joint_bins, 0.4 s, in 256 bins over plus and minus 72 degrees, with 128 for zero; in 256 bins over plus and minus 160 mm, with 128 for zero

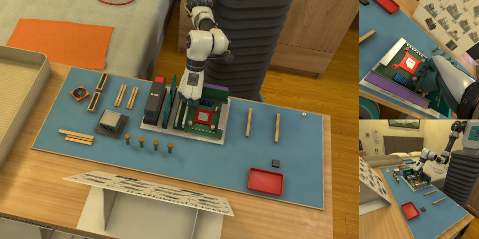R joints 10 6 103 -2 -86 20, 459 -286 64, -15 7 -99, 93 -33 -16, 5, tips 15 32 125, 16 61 125, 7 44 70, -10 41 63, -21 39 57. Torso joints 454. Base. Camera 1215 -494 1113, -54 11 -83, 14 99 5

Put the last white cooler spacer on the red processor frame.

129 128 130 128 125 128 16 128 128 128 128 128 128 128 128 130 128 127 130 128 128 130 128 128 128 128
